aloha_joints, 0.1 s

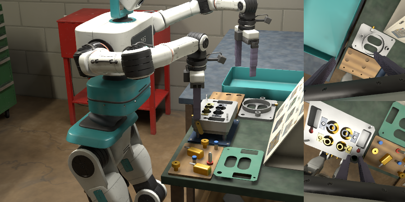R joints 106 37 -97 114 -77 87 -121, 391 -124 100, 0 0 -100, 30 -96 0, 26. L joints 108 48 -96 94 103 -97 81, 483 261 148, 0 0 -100, 59 -81 0, 128. Torso joints 356. Base. Camera 826 -1628 794, -34 86 -38, 93 36 -4
[1.889, 0.843, -1.677, 1.634, 1.791, -1.689, 1.420, 1.00, 1.850, 0.643, -1.697, 1.993, -1.348, 1.519, -2.112, 0.21, 0.356, 0.000, 0.000, 0.000]

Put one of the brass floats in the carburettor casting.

[1.889, 0.843, -1.677, 1.634, 1.791, -1.689, 1.420, 1.00, 1.854, 0.645, -1.693, 1.992, -1.343, 1.523, -2.109, 0.26, 0.356, 0.000, 0.000, 0.000]
